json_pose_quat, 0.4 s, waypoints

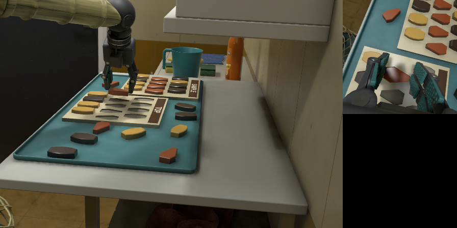R 694 19 66, -12 44 -89, 99 13 -7, 57. Camera 1109 -1146 390, -20 92 -32, 97 23 5
{"arm": {"position": [0.694, 0.019, 0.066], "rotation": [0.196, -0.647, -0.726, -0.125], "gripper": 0.057}}

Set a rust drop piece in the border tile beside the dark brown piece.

{"arm": {"position": [0.694, 0.021, 0.057], "rotation": [0.197, -0.645, -0.728, -0.125], "gripper": 0.049}}
